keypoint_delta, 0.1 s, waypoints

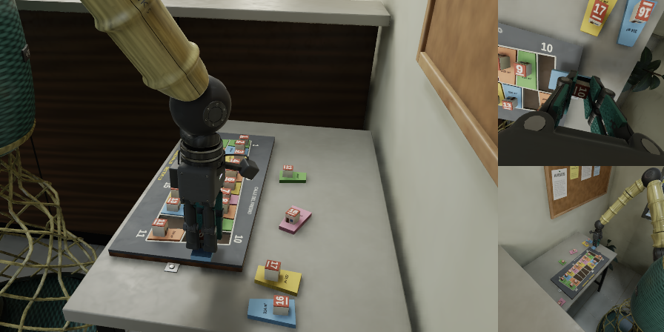R -69 455 575, -1 100 0, -20 0 -98, 23. Base. Camera 541, 1 49 87, 100 -1 0

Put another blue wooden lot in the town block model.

R501500528487501477519501524 B500500500
